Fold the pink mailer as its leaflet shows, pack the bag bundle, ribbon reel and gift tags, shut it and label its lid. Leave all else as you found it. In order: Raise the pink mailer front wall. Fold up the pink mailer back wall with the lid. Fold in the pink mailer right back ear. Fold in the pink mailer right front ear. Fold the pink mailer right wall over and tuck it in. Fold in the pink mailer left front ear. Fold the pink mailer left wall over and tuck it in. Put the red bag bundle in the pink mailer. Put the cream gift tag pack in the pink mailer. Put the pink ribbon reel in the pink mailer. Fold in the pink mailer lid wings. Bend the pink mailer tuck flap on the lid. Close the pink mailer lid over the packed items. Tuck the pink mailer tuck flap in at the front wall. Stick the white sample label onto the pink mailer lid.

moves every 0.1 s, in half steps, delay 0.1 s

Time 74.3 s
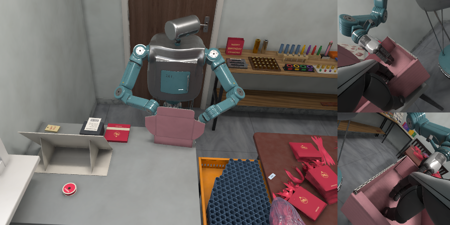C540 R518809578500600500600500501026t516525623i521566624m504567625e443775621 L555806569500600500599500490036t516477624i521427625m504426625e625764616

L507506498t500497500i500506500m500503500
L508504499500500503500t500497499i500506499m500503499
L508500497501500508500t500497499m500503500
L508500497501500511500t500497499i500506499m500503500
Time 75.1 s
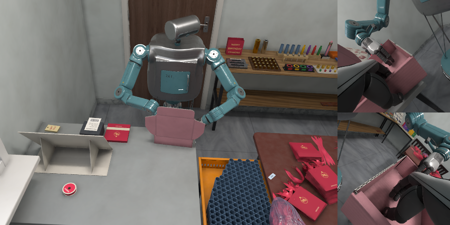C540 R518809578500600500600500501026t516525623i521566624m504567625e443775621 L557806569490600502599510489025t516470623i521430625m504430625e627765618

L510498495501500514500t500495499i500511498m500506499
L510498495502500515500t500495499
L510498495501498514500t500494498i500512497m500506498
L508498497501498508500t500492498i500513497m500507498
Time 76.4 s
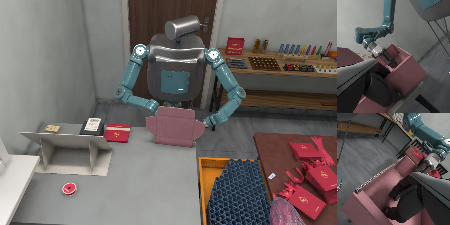C540 R518809578501600500600499501026t516526623i521567625m504567625e443775621 L558805569478598503597522489019t516466623i521433626m505432626e628767621

L507496495t502483493i499519493m500510496
hold
L507494495t502481493i499520493
hold
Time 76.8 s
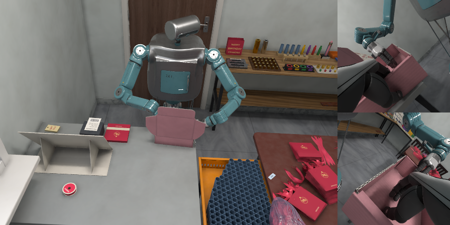C540 R518809578501600500600499501026t516526623i521567625m504567625e443775621 L558806569478598503597522489018t516466622i521433626m504433625e628767621

hold
hold
hold
hold
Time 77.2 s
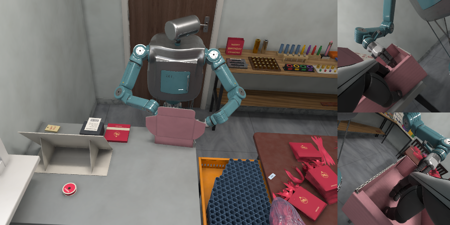C540 R518809578501600500600499501026t516526623i521567625m504567625e443775621 L558806569478598503597522489014t516464622i521436625m504435625e629767621

L504492495t502480492i499520493m500510497
hold
hold
L504494495
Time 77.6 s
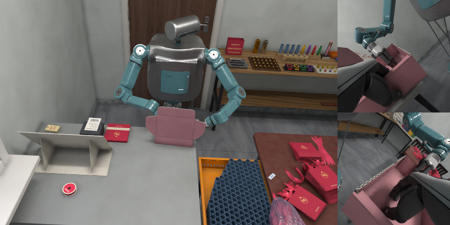C540 R518809578501600500600499501026t516526623i521567625m504567625e443775621 L558806569479598503597522489011t516464622i522439625m504438625e629767621

hold
Lt502479491i498518493m500508497
hold
hold
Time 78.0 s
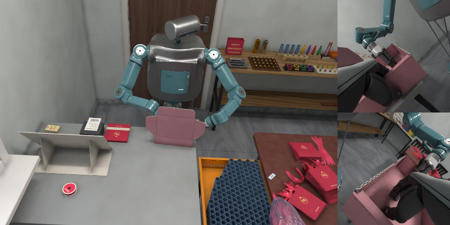C540 R518809578501600500600499501026t516526623i521567625m504567625e443775621 L558806569478598503597522489008t516463622i521440625m504440624e629767621

Lt503479491i500516494
hold
R497514500i500499500 L500494497494500500500t502484494i500512496m501504499
R498496496499502502500t500501500i500501500m500502500 L500496500486498495500t501487495i499510496m501503499
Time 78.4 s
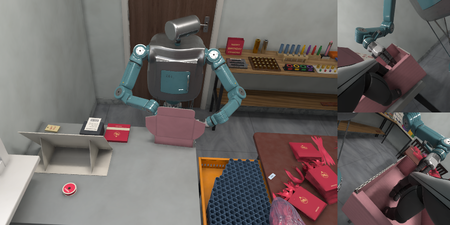C540 R518809578501600500600499501026t516526623i521567625m504567625e443775621 L559805569478598503597522489004t516461622i522443624m504441624e629767621

R507470480496504502500t500496501i500504501m500504501 L499500504474498490500t501489497i499509497m500503500
R520440453492510501500t499494501i500505501m500505501 L498504509464496487500t501491497i499508497m500503499
R537426439491512498500 L498506509461496487500t501492497i499507498m500502499
R557428441493512496500 L499506507465498488500t501491496i499506498
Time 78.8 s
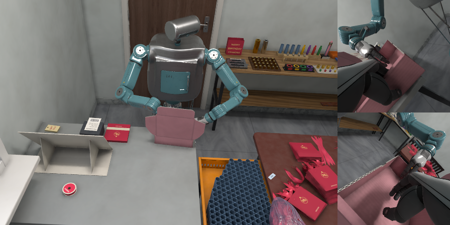C540 R521801571500600497600500497032t515524624i521571625m504571625e445772617 L559805569486597481599512488005t516462623i521443625m504441625e633767625

R573436450493510496500 L498506506475498492500t501490496i500507498m500503499
R587446459495508496500t500499500 Lt501490497
R589462469
R582486479 L500502500500500500500m500502499
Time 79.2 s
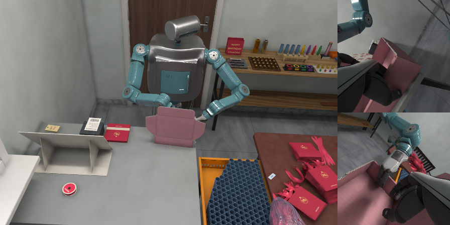C540 R537788561502600493599497490034t515522624i521572626m504572626e458764608 L558806569491594467599505488005t516462623i521443625m504442625e636767629

R566506488 Li499506498
R545516494498502499500
R525520495 Lt501491497
R510524498
